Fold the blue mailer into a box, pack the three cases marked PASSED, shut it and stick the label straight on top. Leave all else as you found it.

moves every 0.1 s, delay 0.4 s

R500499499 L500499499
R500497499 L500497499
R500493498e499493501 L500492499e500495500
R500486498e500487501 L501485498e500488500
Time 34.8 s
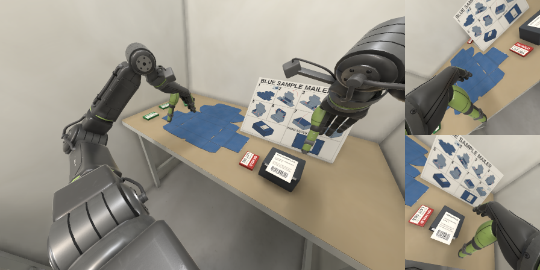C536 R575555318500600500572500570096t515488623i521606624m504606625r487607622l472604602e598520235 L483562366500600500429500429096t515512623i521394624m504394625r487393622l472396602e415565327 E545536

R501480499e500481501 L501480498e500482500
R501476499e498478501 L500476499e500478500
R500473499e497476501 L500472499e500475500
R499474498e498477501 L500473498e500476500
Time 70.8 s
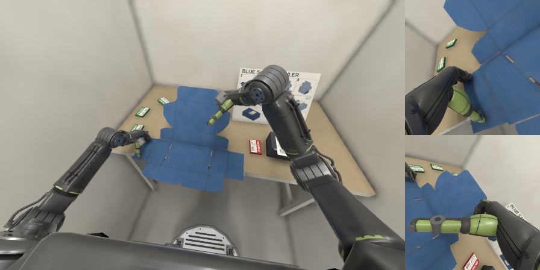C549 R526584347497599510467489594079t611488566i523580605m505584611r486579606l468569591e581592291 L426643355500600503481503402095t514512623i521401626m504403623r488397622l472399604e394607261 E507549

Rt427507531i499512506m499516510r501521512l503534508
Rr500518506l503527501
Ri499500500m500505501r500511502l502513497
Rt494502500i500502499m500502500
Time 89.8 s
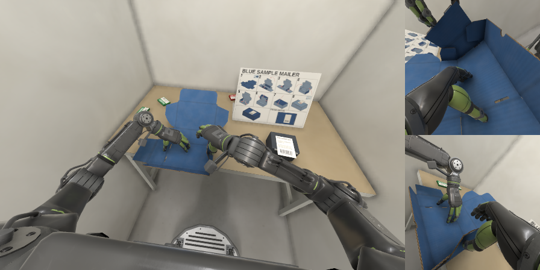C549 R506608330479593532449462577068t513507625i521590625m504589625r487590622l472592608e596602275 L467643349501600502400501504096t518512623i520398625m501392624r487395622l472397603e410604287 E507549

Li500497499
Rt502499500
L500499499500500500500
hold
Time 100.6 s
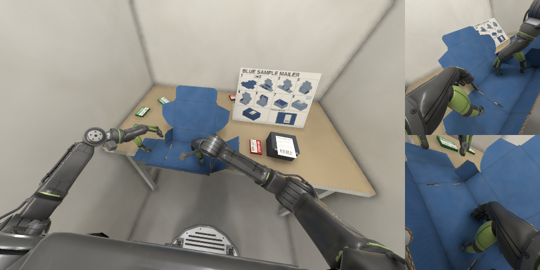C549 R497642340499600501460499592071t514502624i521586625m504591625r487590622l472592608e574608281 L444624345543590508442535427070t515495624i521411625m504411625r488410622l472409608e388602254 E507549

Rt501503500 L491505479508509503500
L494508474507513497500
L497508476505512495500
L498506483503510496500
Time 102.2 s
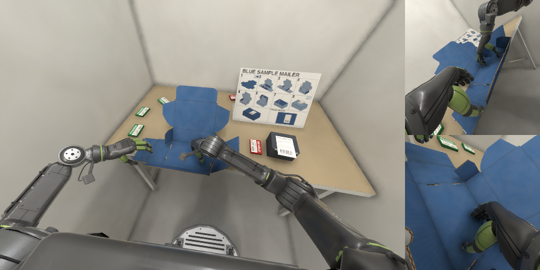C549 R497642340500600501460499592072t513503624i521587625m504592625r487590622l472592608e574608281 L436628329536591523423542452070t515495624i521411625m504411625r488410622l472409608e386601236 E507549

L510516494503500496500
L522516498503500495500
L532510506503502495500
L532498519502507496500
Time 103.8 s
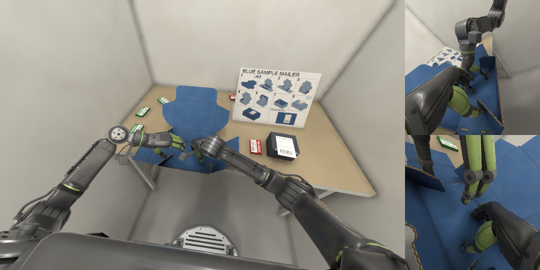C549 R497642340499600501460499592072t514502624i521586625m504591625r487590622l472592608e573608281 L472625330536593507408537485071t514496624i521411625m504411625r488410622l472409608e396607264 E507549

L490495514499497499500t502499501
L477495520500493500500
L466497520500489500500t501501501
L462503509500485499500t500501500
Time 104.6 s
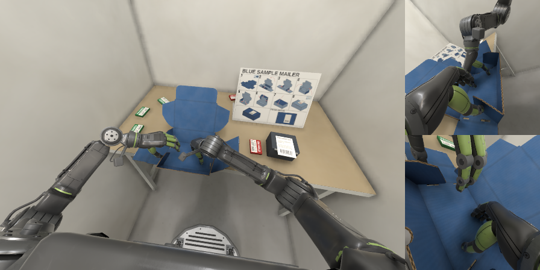C549 R497642340499600501460499592072t514502624i521586625m504591625r487590622l472592608e573608281 L461626333537592512412538472069t515494625i521411625m504411625r488410622l472409608e391605257 E507549

L525504480500490501500
L528503493500489500500e516518490
L524500506500485500500
L519497515500482500500
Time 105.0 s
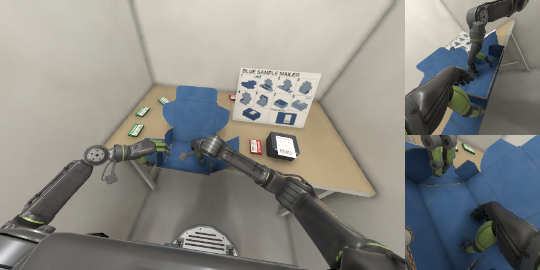C549 R497642340500600501460499592072t513503624i521587625m504592625r487590622l472592608e574608281 L457628324533592521422539452070t515496624i521411625m504411625r488410622l472409608e387602239 E507549

L514497519499481500500
L511499520499481500500
L509501519498482501500t499499501
L506508515493486503500
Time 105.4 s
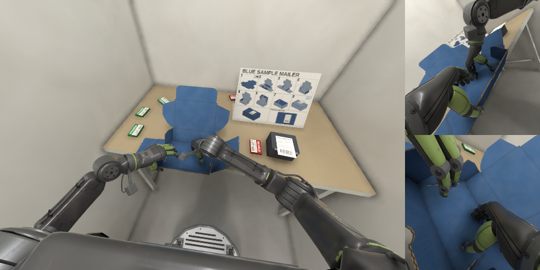C549 R497642340500600501460499592072t513503624i521587625m504592625r487590622l472592608e573608281 L467629324528592527433539437071t515496624i521411625m504411625r488410622l472409608e396612237 E507549

L502516511487490504500t499497501
L499522509484493504500
L499523507484495503500t499496500
L499522505488496503500
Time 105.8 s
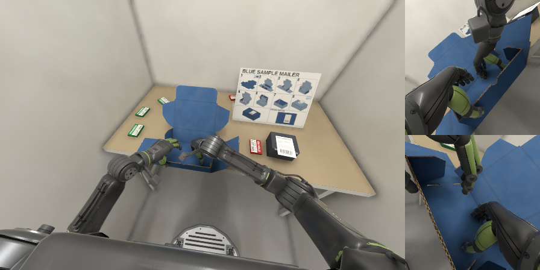C549 R497642340500600501460499592072t514503624i521587625m504592625r487590622l472592608e573608281 L471630331520594529451535420073t515498624i521411625m504411625r488410622l472409608e412623240 E507549

L500520504492497502500t499496500
L500518502496499501500t500498500
L500516501
L500514501
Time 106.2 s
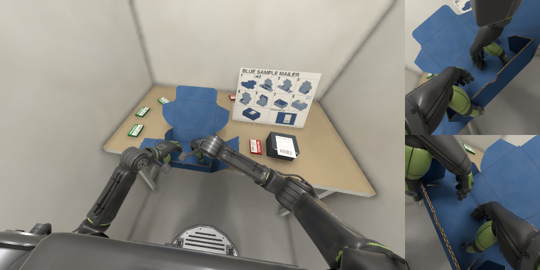C549 R497642340500600501460499592072t514503624i521587625m504592625r487590622l472592608e573608281 L470639333513599509458514410070t515495625i521411625m504411625r488410622l472409608e417625248 E507549

L500515501
L500514501
Lt500500499
Lm499499503
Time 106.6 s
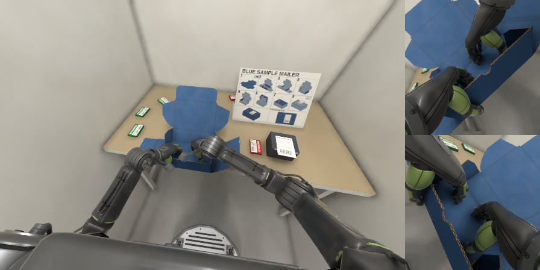C549 R497642340500600501460499592072t514503624i521587625m504593625r487590622l472592608e573608281 L470644334513599508459513410069t515494625i521411625m504411624r488410622l472409608e418626248 E507549

hold
R503514499 Lm499498504
R504504500498499499500t501501501i500502500m500499501r500501500 L499513500t500500501
R505491501t501499501i500503501r500502500l500501500 Lt500500501
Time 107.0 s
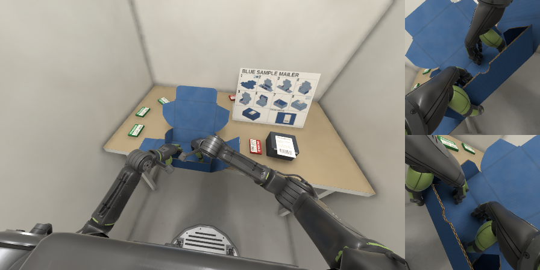C549 R497642340500600501460499592072t514504624i521588625m504593625r487590622l472592608e573608282 L470644334513599510459515410069t515495624i521411625m504412623r488410622l472409608e418626247 E507549

R506471502498498500500t501497500i500503500l500502499e506486511 Lm499496504
R506453501r500502500e507480516
R509448497500499500500 Lm499495504
R513453493501499500500
R525466487504499502500 Lm499494504
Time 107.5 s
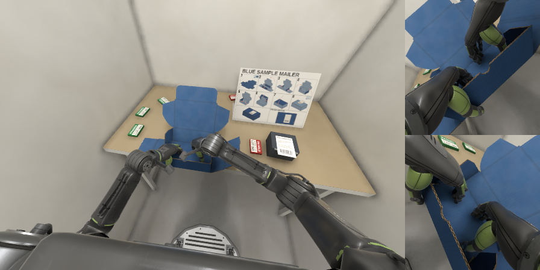C549 R499637340500600499459501591073t515503624i521591626m504592625r487591622l473592608e575606283 L470644334513599511458516410070t515496624i521411625m504413624r488410622l472409608e418626246 E507549

R537481481506498504500
R546491477508498505500 Lm499493504
R549494476509498505500
R549496477510498505500 Lm499492503
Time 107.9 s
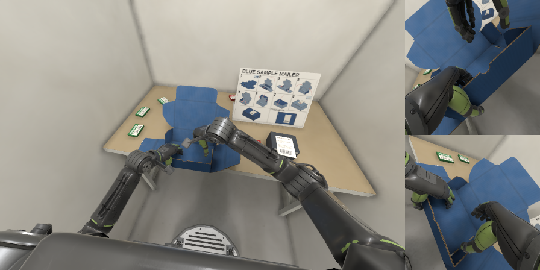C549 R503618337500600502457498590075t515502624i521591625m504592626r487592622l473591609e578600287 L470644334513598511458516410069t515496624i521411625m504413625r488410622l472409608e418626246 E507549

R548497479510498506500 Lt500499500
R547501484512497507500e557481434 Lm498491503
R546505489513497508500
R545512493513497507500 Lt500499500m498490503
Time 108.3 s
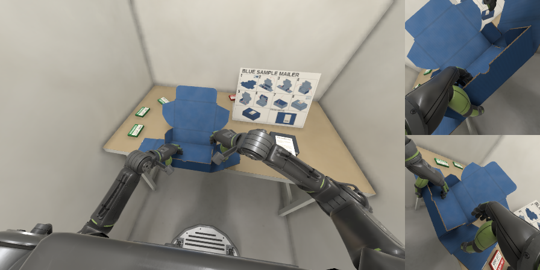C549 R525613325491598517455481587075t515502624i521591625m504592626r487592622l473591609e604601268 L470644334513598512459516410069t515496624i521411625m504413625r488410622l472409608e417626246 E507549

R541518495512497506500 Lm499490503
R531527498507495504500 Lm499489503
R518533501502493502500
R499530507500488501500
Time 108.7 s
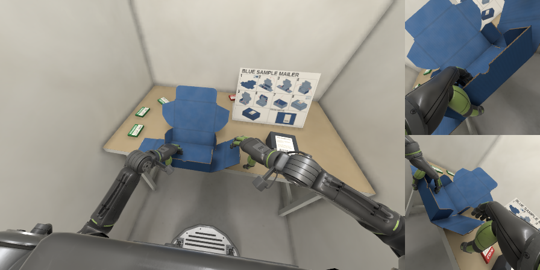C549 R544615320480592535455460580075t515502624i521592625m504592626r487592622l473591609e625591239 L470644334513598511459516410069t515496624i521411625m504413625r488410622l472409608e417626246 E507549

R484521511500485500500 Lm500488502
R483510511500486500500
R489502508500488500500
R492499506499489500500e503477525 Lm499487502
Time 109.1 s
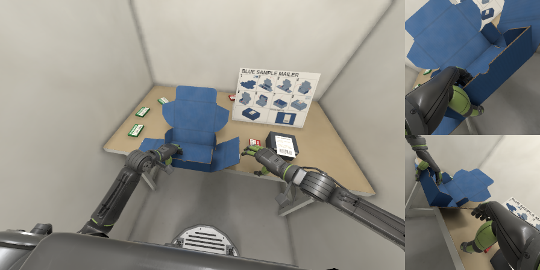C548 R552627320472588538448453571075t515502624i521592625m504592626r487592622l473591609e630583232 L470644334513599511459516410069t515495624i521411625m504412625r488410622l472409608e417626247 E507549

R494499506499491500500e501477524
R495499506499493500500e500483518 Lm499486502
R495498506500493500500e499493511
R494498505500493500500e498503505 Lt499500500
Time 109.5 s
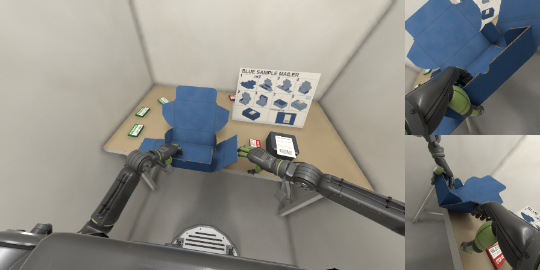C549 R546629322465588532435453560075t515502624i521591625m504592626r487592622l473591609e631577244 L470644334513599511459516410069t515495624i521411625m504412625r488410622l472409608e417626246 E507549

R494497505500494500500e497508502 Lm499486503
R495498505499494500500 Lm499486503
R494498505499493500500 Lm499485503
R489496508500489500500 Lt500501500
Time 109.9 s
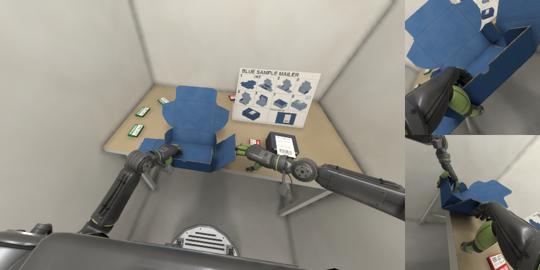C549 R545628324463588529430453554075t515502624i521592625m504592626r487592622l473591609e631572249 L470644334513599511459515410069t515495624i521411625m504412625r488410622l472409608e417626246 E507549

R483494512500484500500
R477492514500482500500
R473490515500481500500 Lt501500500m499484502
R469489515499483498500m501500499
